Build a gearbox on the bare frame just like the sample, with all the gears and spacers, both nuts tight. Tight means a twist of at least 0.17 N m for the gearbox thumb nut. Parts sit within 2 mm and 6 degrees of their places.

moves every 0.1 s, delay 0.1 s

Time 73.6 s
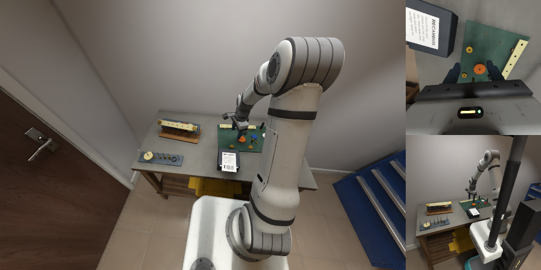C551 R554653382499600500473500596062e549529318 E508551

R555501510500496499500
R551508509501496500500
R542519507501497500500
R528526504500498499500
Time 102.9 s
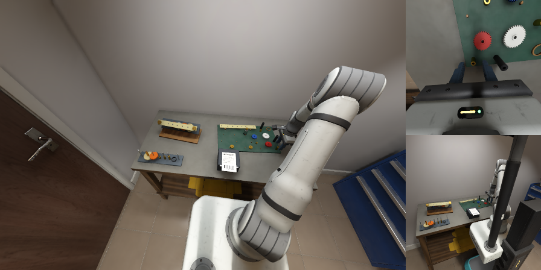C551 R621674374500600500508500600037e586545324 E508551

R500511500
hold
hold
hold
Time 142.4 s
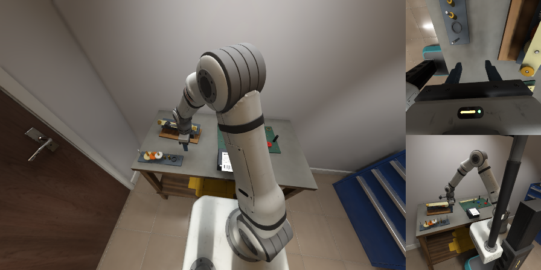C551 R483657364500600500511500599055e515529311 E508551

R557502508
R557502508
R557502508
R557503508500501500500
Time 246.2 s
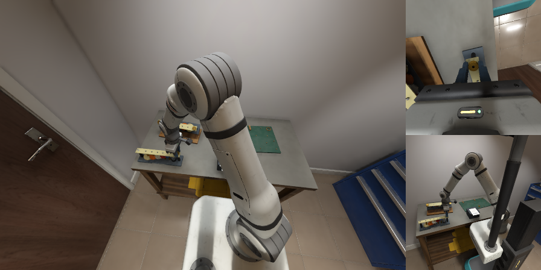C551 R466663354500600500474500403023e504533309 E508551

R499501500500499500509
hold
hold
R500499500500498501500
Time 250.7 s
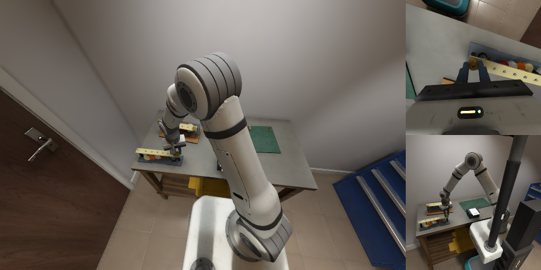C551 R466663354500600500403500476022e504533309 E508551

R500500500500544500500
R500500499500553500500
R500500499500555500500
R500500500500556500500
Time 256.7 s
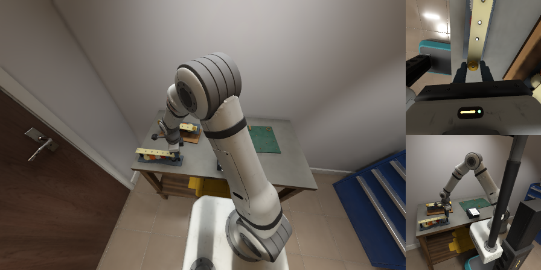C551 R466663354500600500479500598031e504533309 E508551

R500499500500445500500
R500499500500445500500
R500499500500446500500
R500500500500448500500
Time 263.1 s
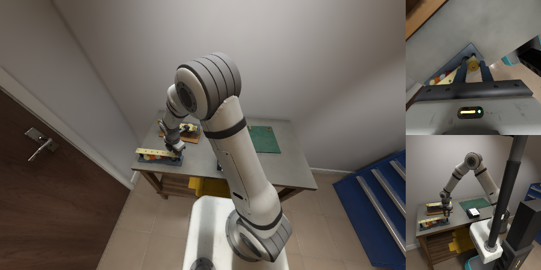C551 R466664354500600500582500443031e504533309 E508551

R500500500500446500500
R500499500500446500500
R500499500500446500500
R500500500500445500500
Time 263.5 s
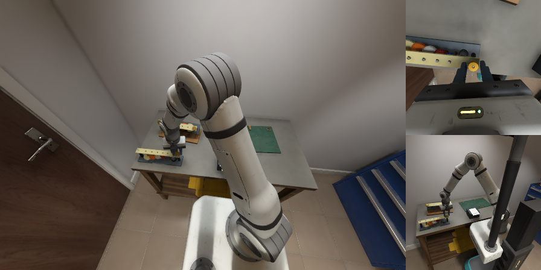C551 R466664354500600500598500519031e504533309 E508551

R500500500500445500500
R500500500500446499500
R500500500500446500500
R500500500500445500500
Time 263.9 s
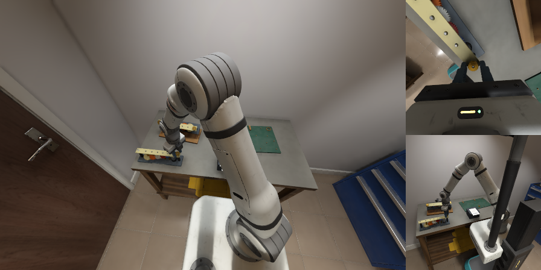C551 R466664354500600500556500583031e504533309 E508551

R501500500500445500500
R500499500500446500500
R500499500500446500500
R500500500500446500500
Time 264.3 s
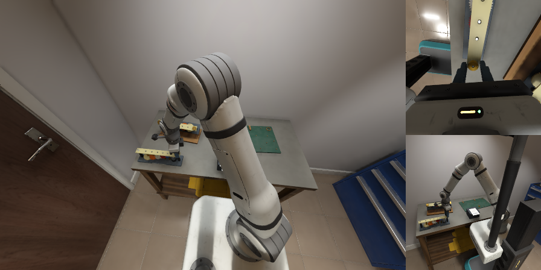C551 R466664354500600500480500598031e504533309 E508551

R500500500500446500500
R500500500500445500500
R500500500500445500500
R500500499500448500500
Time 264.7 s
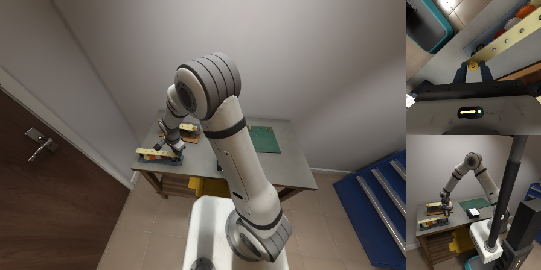C551 R466664354500600500416500555031e504533309 E508551

R500499500500458500500
R500499500500470500500
R500500500500484500500
hold
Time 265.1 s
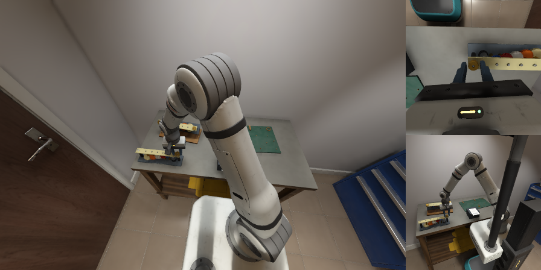C551 R466663354500600500400500496031e504533309 E508551

hold
hold
R500499500500500500469
hold
R500500500
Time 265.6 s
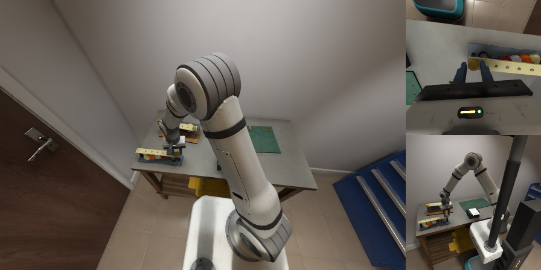C551 R466663354500600500400500491031e504533309 E508551

hold
hold
hold
R500500500500505500500
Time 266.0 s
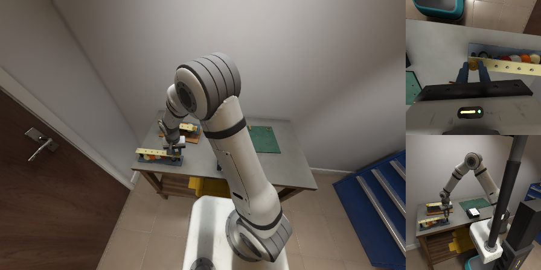C551 R466663354500600500400500491022e504533309 E508551

R500500500500515500500
R500500500500529500500
R500500500500542500500
R500500500500551500500
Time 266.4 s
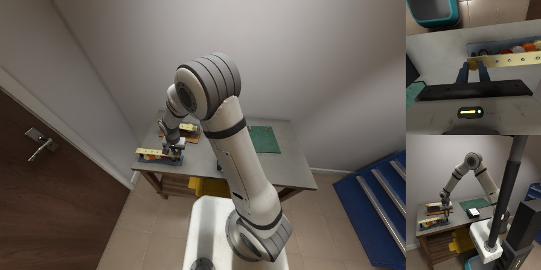C551 R466663354500600500402500521022e504533309 E508551

R500500500500554500500
R500500500500554500500
R500500500500554500500
R500500500500555500500
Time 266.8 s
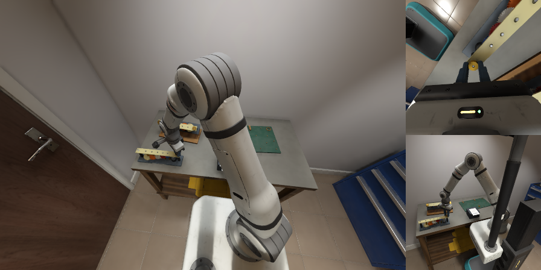C551 R466663354500600500444500583022e504533309 E508551

R500500500500555500500
R500500500500554500500
R500500500500554500500
R500500500500554499500
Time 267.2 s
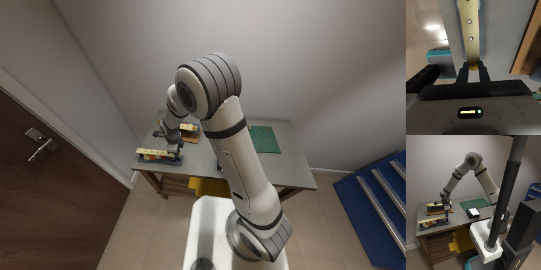C551 R466664354500600500520500598022e504533309 E508551

R500500500500554499500
R500500501500555500500
R500500501500555500500
R500500501500554500500
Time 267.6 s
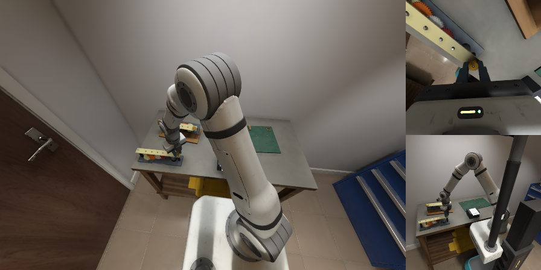C551 R466664354500600500584500554022e504533309 E508551

R500500501500554500500
R500500501500554500500
R500500501500555500500
R500500501500555499500
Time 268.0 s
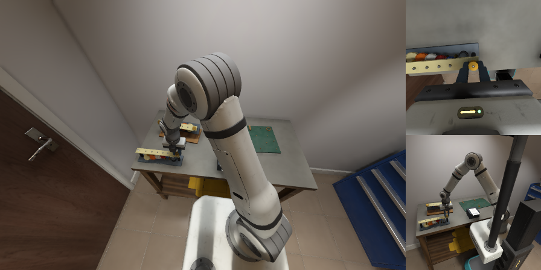C551 R466664354500600500598500479022e504533309 E508551

R501500501500554499500
R501500501500554500500
R501500501500554500500
R501500501500554499500
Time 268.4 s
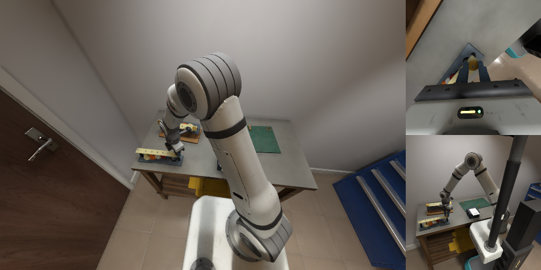C551 R466664354500600500554500416022e504533309 E508551

R501500501500555499500
R501500500500555499500
R501500500500554500500
R501500500500548500500
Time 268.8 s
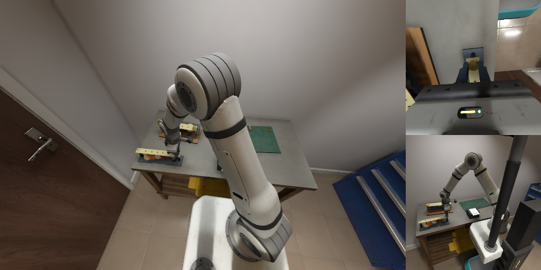C551 R466664354500600500478500402022e504533309 E508551

R501500500500536499500
R501500500500522499500
R501500500500510500500
hold
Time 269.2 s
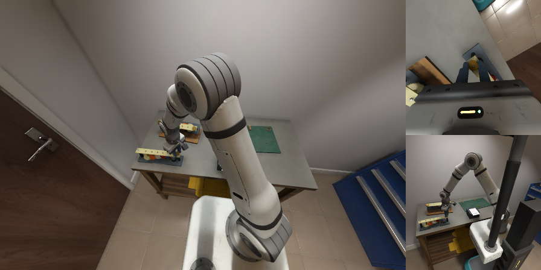C551 R466664354500600500437500422022e504533309 E508551

hold
R501500500500500500510
R501500500500500500509
hold
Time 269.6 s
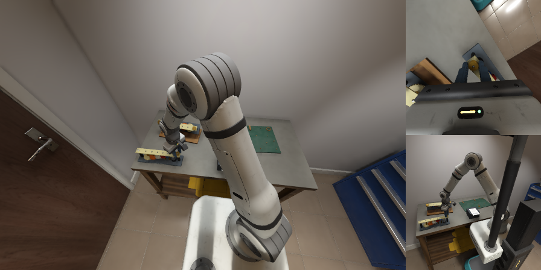C551 R466664354500600500436500423029e504533309 E508551

hold
R500500500500498500500
R500500500500490500500
R500500500500479500500
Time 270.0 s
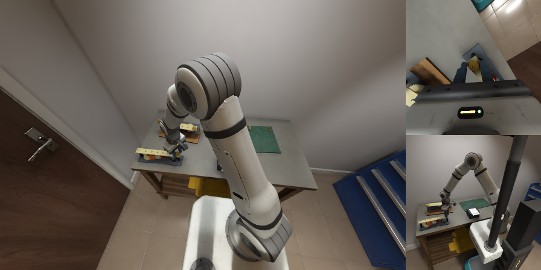C551 R466664354500600500438500421031e504533309 E508551

R500500500500464500500
R500500500500452500500
R500500500500447500500
R500500500500446500500
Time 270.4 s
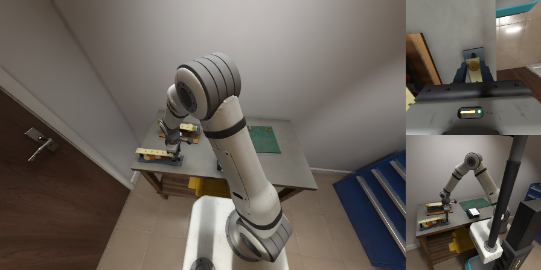C551 R466664354500600500489500401031e504533309 E508551

R500499500500445500500
R500499500500445500500
R500500500500446500500
R500500500500446500500
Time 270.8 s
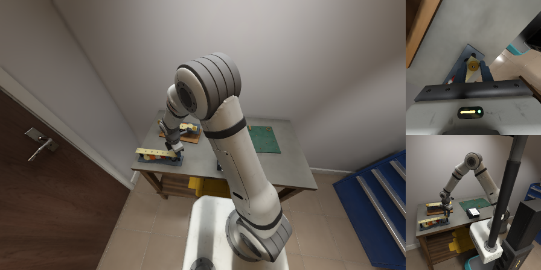C551 R466664354500600500563500423031e504533309 E508551

R500500500500445500500
R500500500500445500500
R500500499500446500500
R500500499499446500500
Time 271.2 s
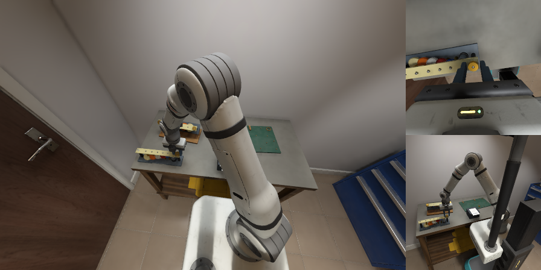C551 R466664354500600500600500491031e504533309 E508551

R500499500499446500500
R500500501500446500500
R500500500500445500500
R500500499500445500500
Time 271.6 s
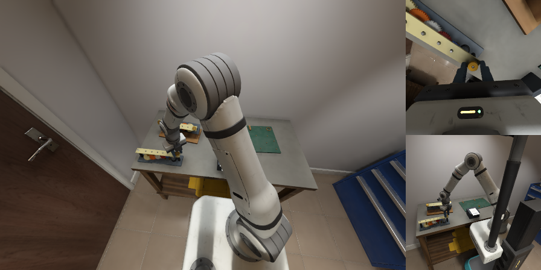C551 R466664354500600500577500564031e504533309 E508551

R500499500500446500500
R500499500500446500500
R500500500500445500500
R500500500500445500500
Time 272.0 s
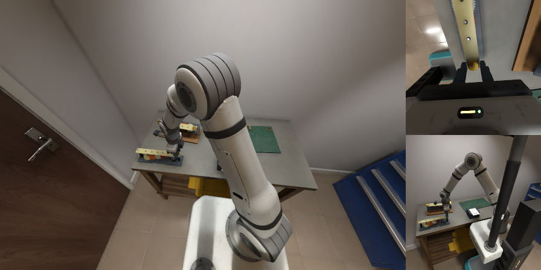C551 R466664354500600500508500600031e504533309 E508551

R500500500500446500500
R500500500500446501500
R500500500500445501500
R500499500500445500500
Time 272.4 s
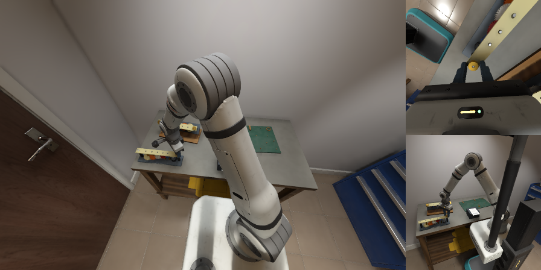C551 R466664354500600500435500576031e504533309 E508551

R500499500500446500500
R500500500500448500500
R500500500500458500500
R500500500500470500500
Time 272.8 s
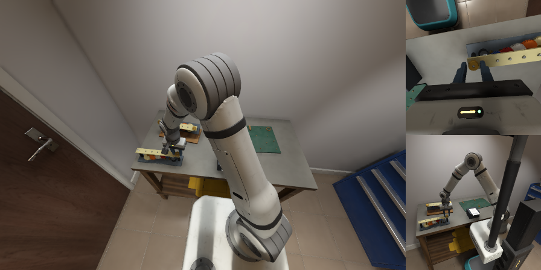C551 R466664354500600500401500510031e504533309 E508551

R500500500500484500500
hold
hold
R500500500500500500469
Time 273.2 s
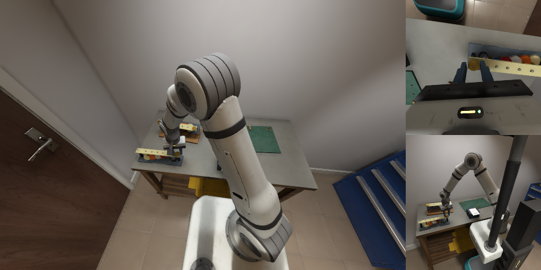C551 R466664354500600500401500490031e504533309 E508551

hold
hold
hold
hold
hold
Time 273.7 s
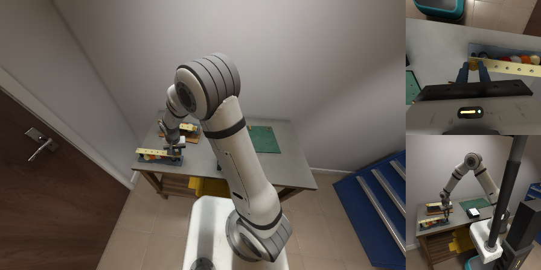C551 R466664354500600500401500490022e504533309 E508551

R500499500500502500500
R500499500500510500500
R500499500500521500500
R500499500500536500500
R500499500500549500500
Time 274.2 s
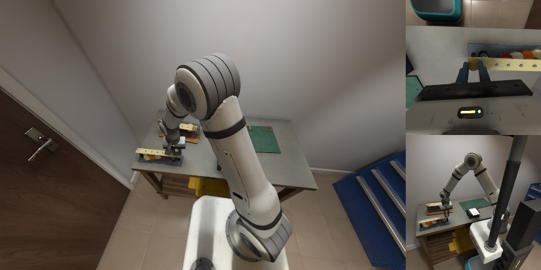C551 R466664354500600500400500504022e504533309 E508551

R500499500500554500500
R500499500500555500500
R500499500500555500500
R500499500500555500500
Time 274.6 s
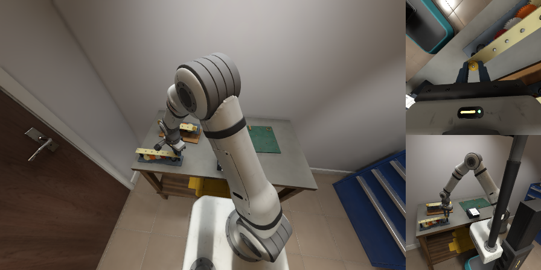C551 R466664354500600500429500571022e504533309 E508551

R500499500500555500500
R500499500500555499500
R500499500500555499500
R500499500500556500500
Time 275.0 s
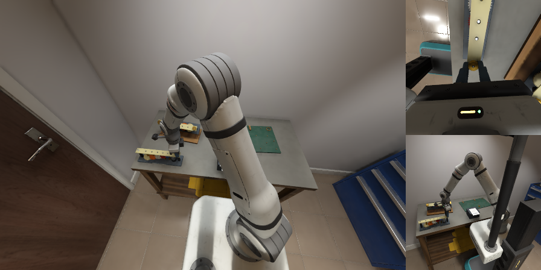C551 R466664354500600500501500600022e504533309 E508551

R500499500500556500500
R500499501500555500500
R500499501500555500500
R500499501500555500500
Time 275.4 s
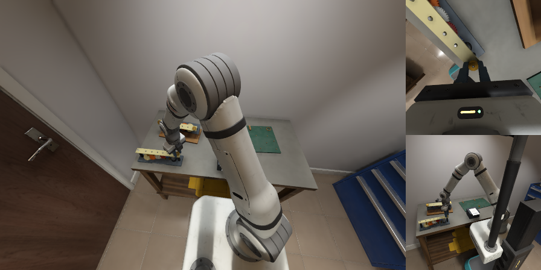C551 R466664354500600500573500568022e504533309 E508551

R500499501500555500500
R500500501500555500500
R500499501500556500500
R500499501500556499500
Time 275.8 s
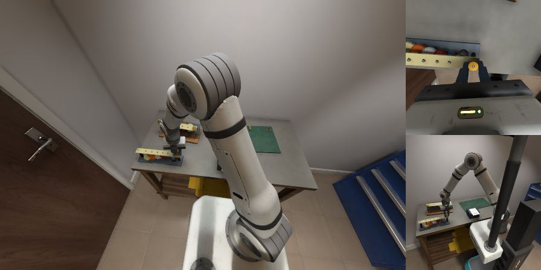C551 R466664354500600500600500495022e504533310 E508551

R500499501500555499500
R501500501500555500500
R501500501500555500500
R501500501500553500500
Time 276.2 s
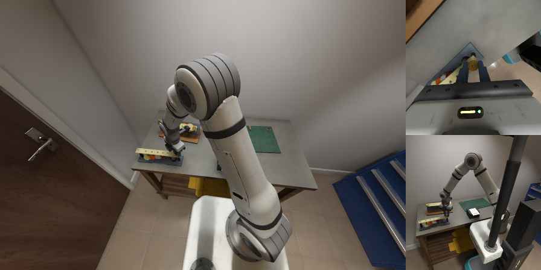C551 R466664354500600500566500425022e504533310 E508551

R501500501500543499500
R501500500500531499500
R501500500500518500500
hold
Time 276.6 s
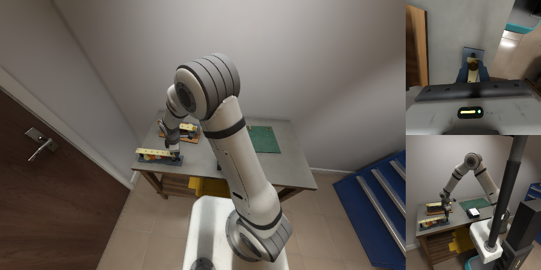C551 R466664354500600500511500401022e504533310 E508551

hold
R500500500500502500516
hold
hold
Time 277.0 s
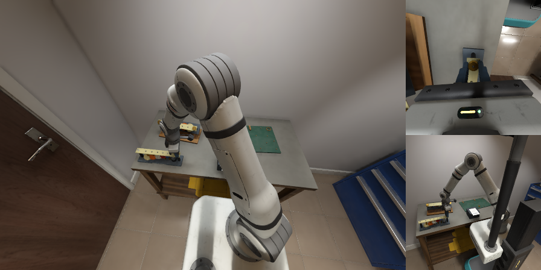C551 R466664354500600500506500400022e504533309 E508551

hold
hold
hold
R501498500
R501493500
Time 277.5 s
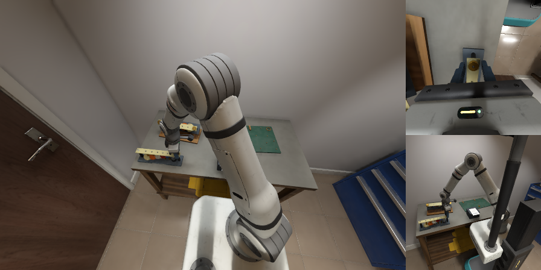C551 R466664354500600500504500400038e504533309 E508551

R503487501500499500500
R512480502500493500500
R522478504500487500500
R531483506500483500500
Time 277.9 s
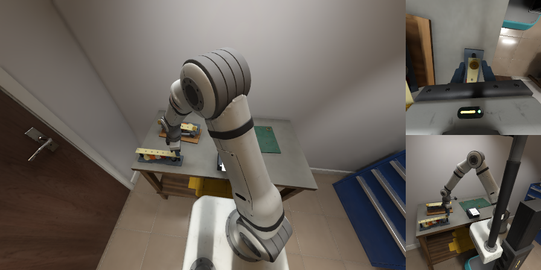C551 R470658354500600500511500401038e507530307 E508551

R535491507500482499500
R535497507500481499500
R534500507500481500500
R533502506500481500500
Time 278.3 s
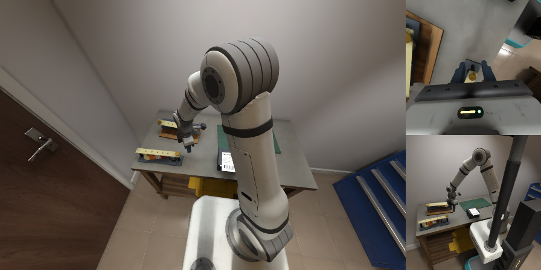C551 R484654357500600500537500407038e516526306 E508551

R532503507500481500500
R532503506500481499500
R531503506500481499500
R531503506500480500500
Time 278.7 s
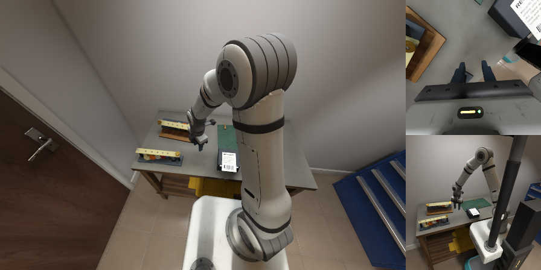C551 R497656360500600500561500421038e522525307 E508551

R530503506500481500500
R530503506500481500500
R529503506500481500500
R529502506500481500500
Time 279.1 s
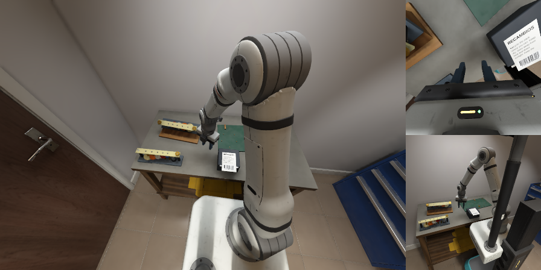C551 R510657362499600500581500441038e528525309 E508551

R529502506500481499500
R529503506501481499500
R528503506501481500500
R528503505500481500500
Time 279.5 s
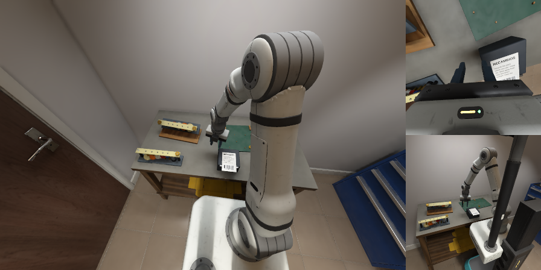C551 R522658365500600500594500465038e533525311 E508551

R529503505500480499500
R529503506500480499500
R529502506500481500500
R529502506500481500500
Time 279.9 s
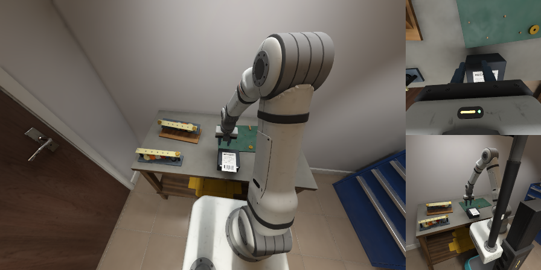C551 R534660367500600500600500493038e538526313 E508551

R529503506500481500500
R529503506500481499500
R530503506500481499500
R531503506500481500500
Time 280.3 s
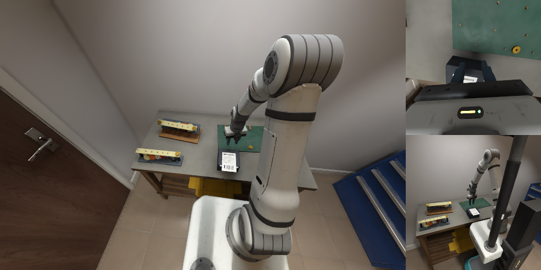C551 R546661370500600500598500521038e544527315 E508551

R531503506500481500500
R532503506500481500500
R533503506500481500500
R534504507501481500500
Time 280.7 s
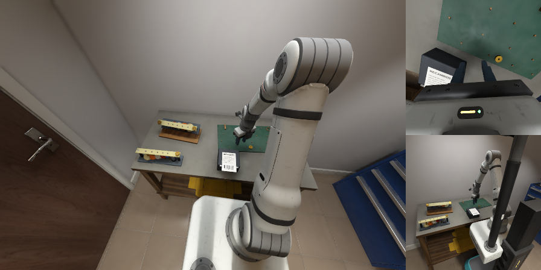C551 R560662373499600500588501547038e551529318 E508551

R534506507501481499500
R535509507500481499500
R533514506500481499500
R525519505500486500500
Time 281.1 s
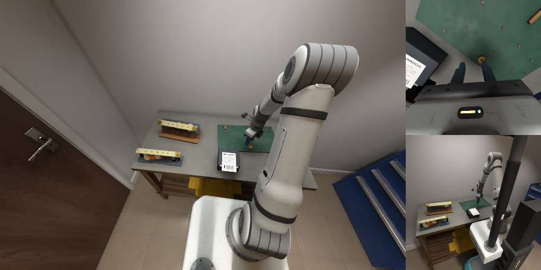C551 R574665376500600500572500570038e559532321 E508551

R514520503500492500500
R505516501
R501510500
R500505500
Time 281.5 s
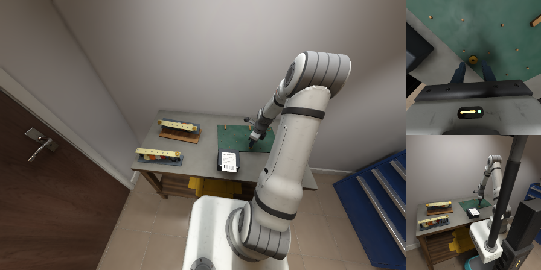C551 R580673377500600500564501577038e564537326 E508551

hold
hold
hold
R500505499500497500500
R500510499500495500500
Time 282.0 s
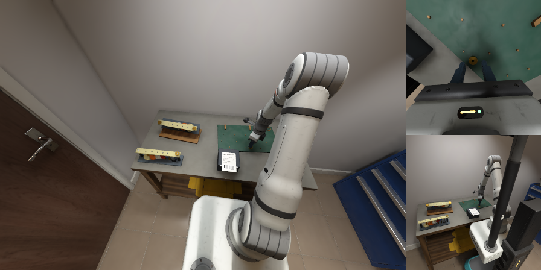C551 R580674377500600500564500577038e564538327 E508551

R500516499500494500500
R500517500500495500500
R500514500500497500500
R500508500
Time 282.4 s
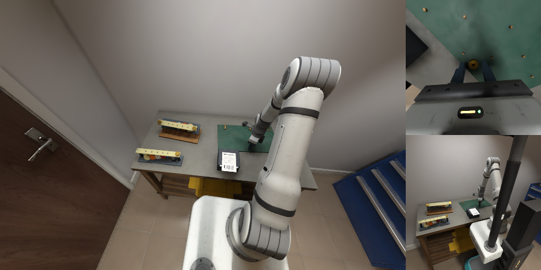C551 R580680376500600499557501582038e565542330 E508551

hold
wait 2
R500500500500500500462
hold
hold
